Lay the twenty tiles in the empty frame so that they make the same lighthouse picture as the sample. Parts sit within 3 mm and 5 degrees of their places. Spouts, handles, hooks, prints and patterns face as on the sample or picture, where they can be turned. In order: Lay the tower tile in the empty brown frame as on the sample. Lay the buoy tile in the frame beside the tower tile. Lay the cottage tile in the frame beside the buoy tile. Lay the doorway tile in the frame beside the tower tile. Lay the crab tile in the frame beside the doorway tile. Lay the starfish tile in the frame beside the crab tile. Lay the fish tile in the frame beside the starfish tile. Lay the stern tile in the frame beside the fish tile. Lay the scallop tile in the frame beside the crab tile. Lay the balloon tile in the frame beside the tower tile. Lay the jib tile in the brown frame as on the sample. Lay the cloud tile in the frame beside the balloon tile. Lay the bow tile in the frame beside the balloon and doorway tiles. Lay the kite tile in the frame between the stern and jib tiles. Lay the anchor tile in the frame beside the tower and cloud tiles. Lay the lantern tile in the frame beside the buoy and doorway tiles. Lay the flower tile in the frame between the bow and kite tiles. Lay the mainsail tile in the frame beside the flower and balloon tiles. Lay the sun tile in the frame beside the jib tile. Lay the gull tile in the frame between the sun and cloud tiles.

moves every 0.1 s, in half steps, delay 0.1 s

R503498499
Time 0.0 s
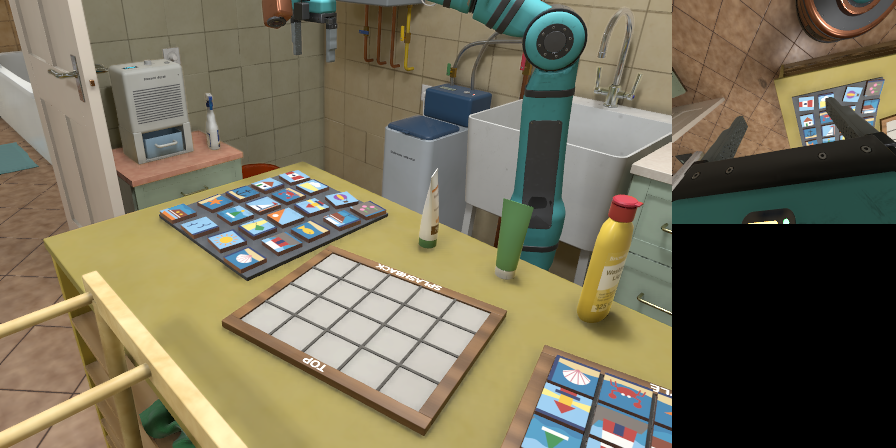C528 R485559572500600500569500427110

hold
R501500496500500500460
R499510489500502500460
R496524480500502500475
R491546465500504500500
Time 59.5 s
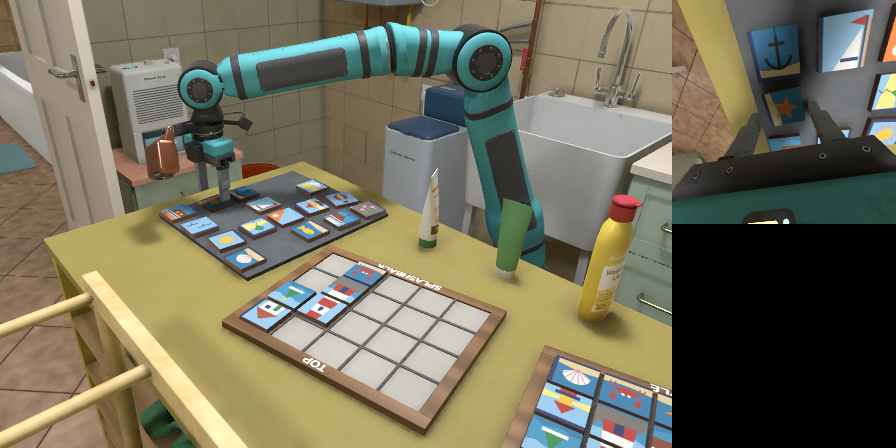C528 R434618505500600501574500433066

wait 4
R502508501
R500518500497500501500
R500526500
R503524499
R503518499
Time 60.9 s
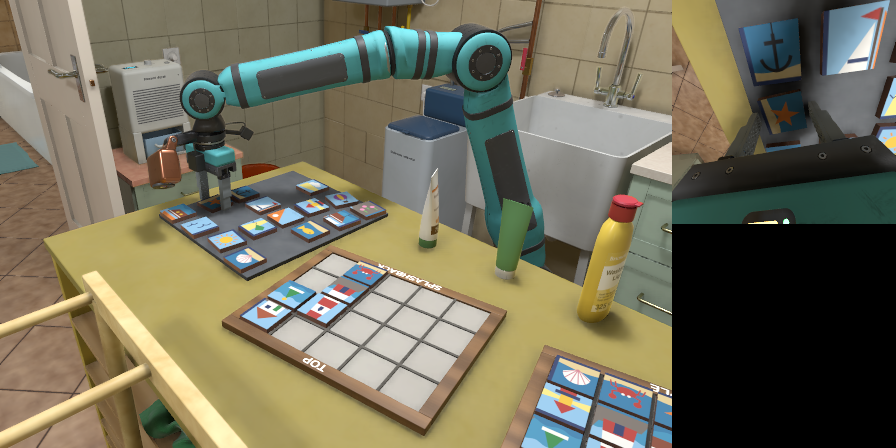C528 R434623505500600499574500433066

hold
hold
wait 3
R503482499
R505466498500502500500
R511454491500504500500
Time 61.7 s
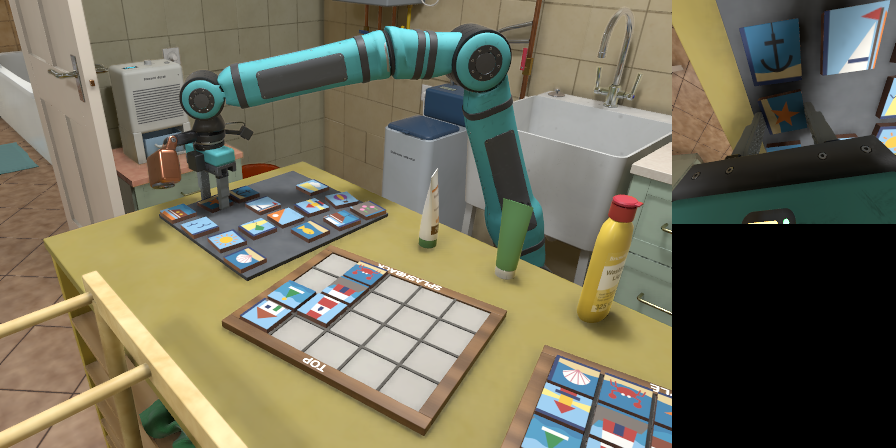C528 R434623505500600499574500433054

R523452483500510500500
R547456463500520500500
R573462441500532500500
R603468417500544500500
R624476399500554500500
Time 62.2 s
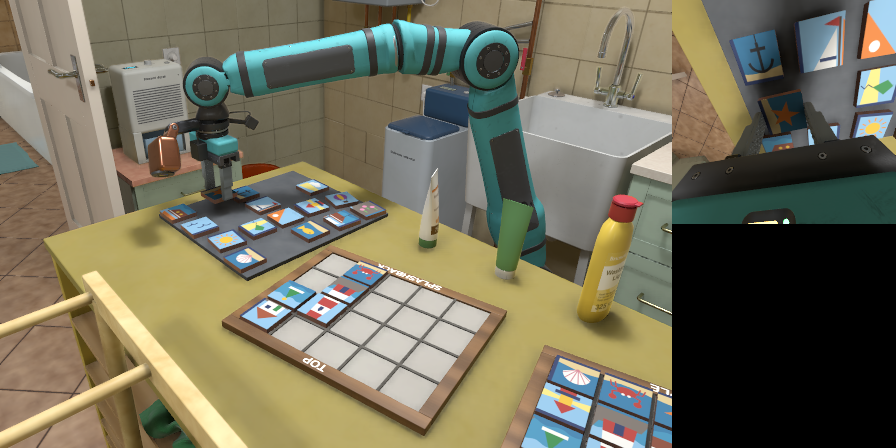C528 R439615500500600500568500427054

R636484388500560500500
R642490382500564500500
R645494381500564500500
R647496381500566500500
R647496381500566500500
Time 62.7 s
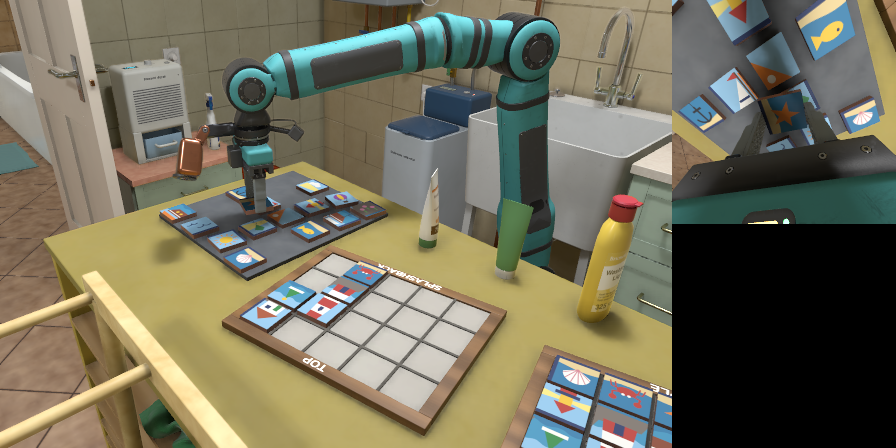C528 R463613480500600500537500407054

R647498381500566500500
R647500381498564499500
R645504379498564499500
R645508379498564499500
R645516381500566500500
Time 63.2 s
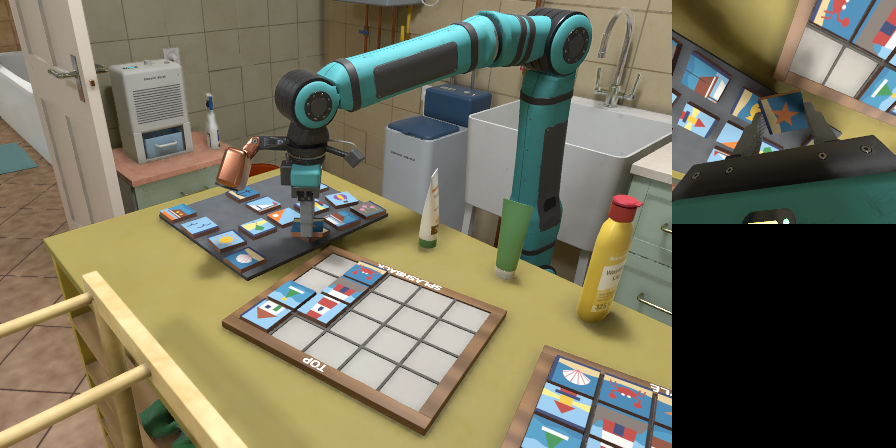C528 R492613455499600501491500400054

R644520383500564500500
R638522387500562500500
R624522399498556499500
R603520415498546499500
R573518441498532499500
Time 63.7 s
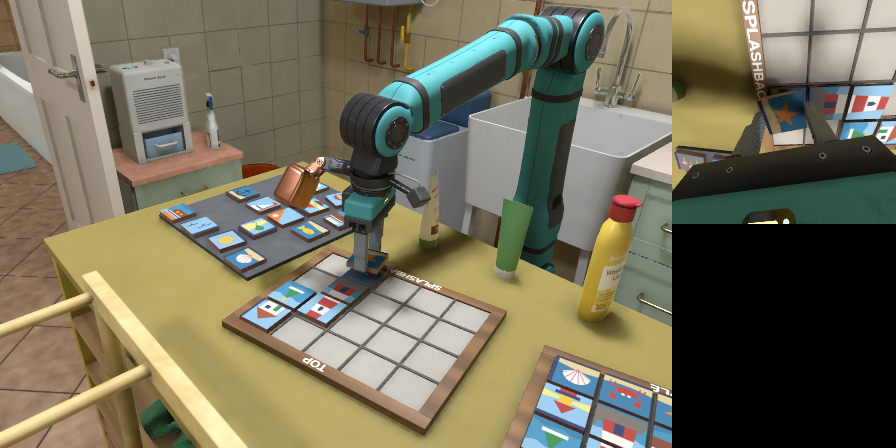C528 R516617436499600501456501410054

R545514463498520499500
R523508483
R509502493
R505500498500502500500
R502498501
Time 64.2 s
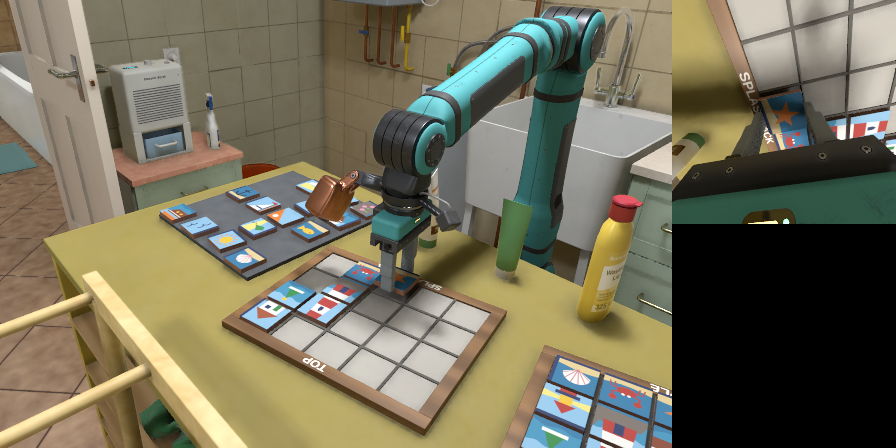C528 R525620428499600500443500418054

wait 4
R499498502
hold
hold
R499498502
hold
hold
R499504502
R501508503
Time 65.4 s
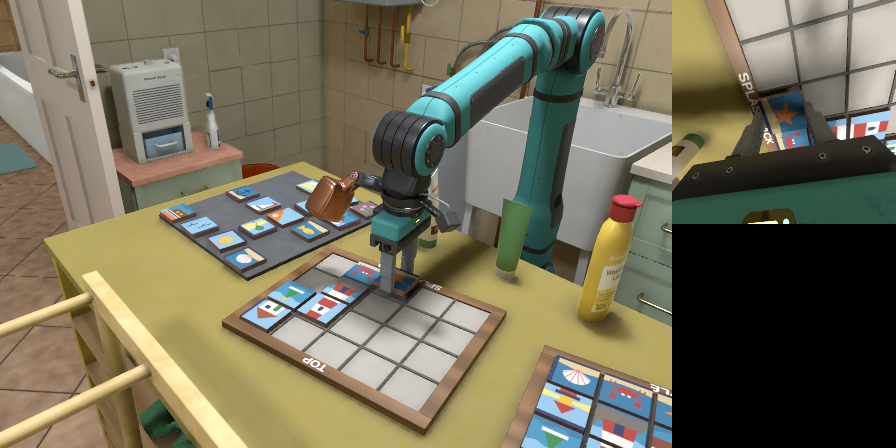C528 R525620428499600501442500418054

R501514504501500498500
R501514503
R501510503
R499506502
R501502503
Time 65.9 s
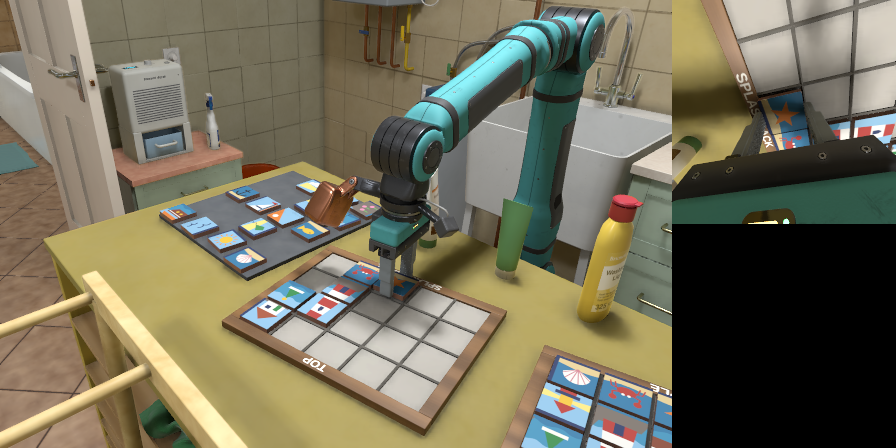C528 R525622428500600501442501418054

hold
hold
R501500503500500500510
R501500503500500500509
hold
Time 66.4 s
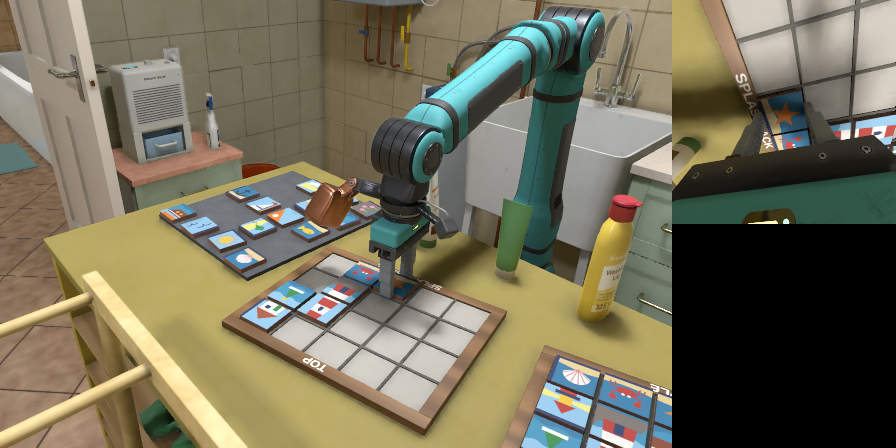C528 R525623428500600501442501418064

hold
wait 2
R500480500
R499464502
R495452509500502500500
R487452521500504500503
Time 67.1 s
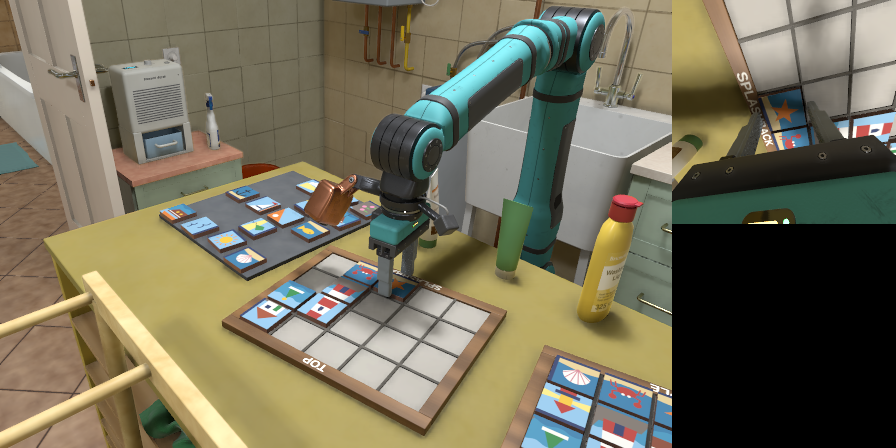C528 R525620428500600501442501418063

R466458543500506500500
R445466568500508500500
R422474596500512500500
R406482618500514500500
R397492632499516502500
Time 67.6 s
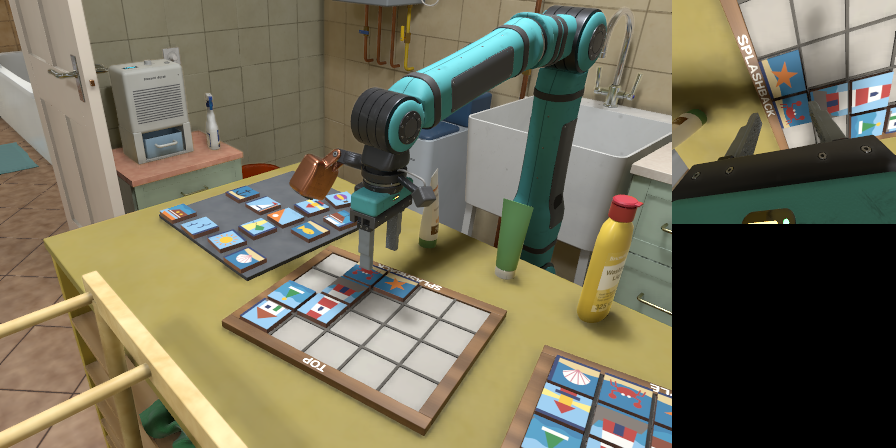C528 R516614438500600501439501421066

R392500636499518502500
R392510636499518502500
R395516633500518500500
R406520620502514501500
R421522600502512501500
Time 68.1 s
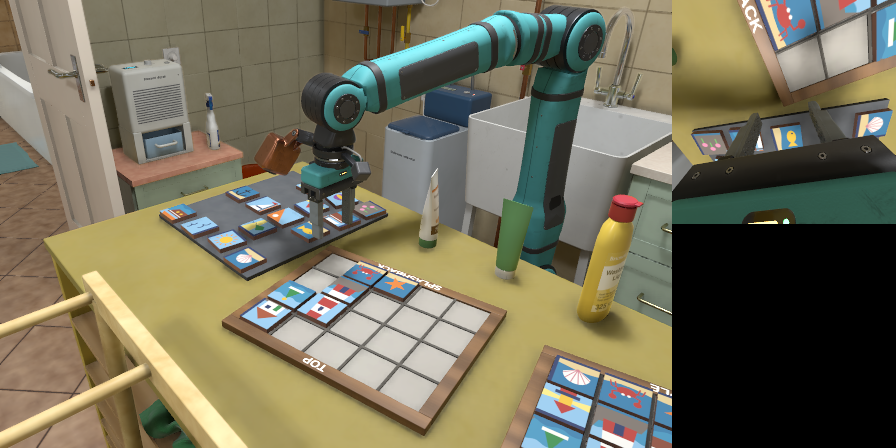C528 R496615463500600500430500428066

R444518572501508503500
R465514545501506503500
hold
hold
hold
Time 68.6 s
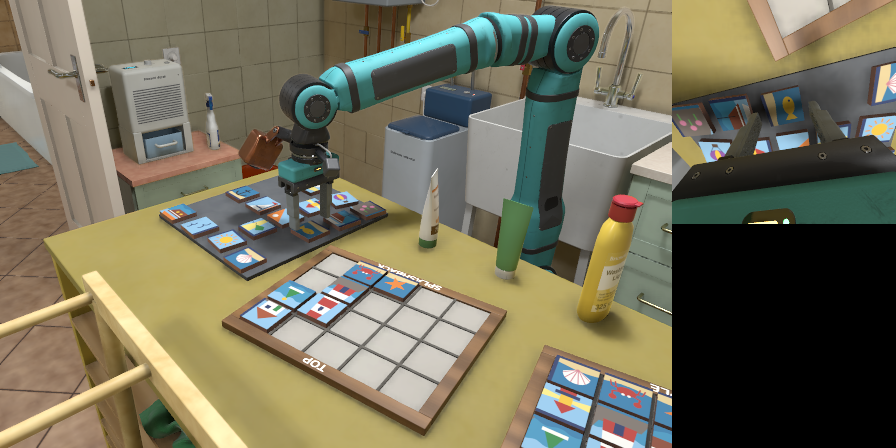C528 R487618475500600500427500432066

hold
R502498501
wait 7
R504498499
hold
hold
R504508499
R505518498498500499500
R505524498
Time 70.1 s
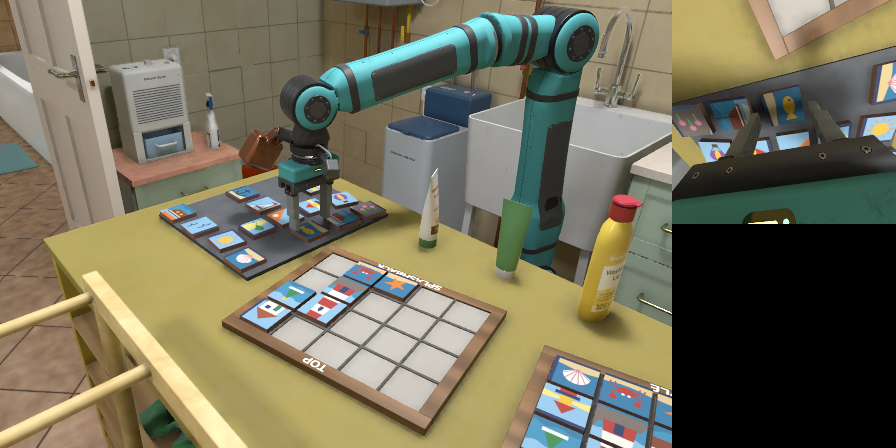C528 R487618474500600500427500432066

R503524499
R502518501
R502512501
hold
hold
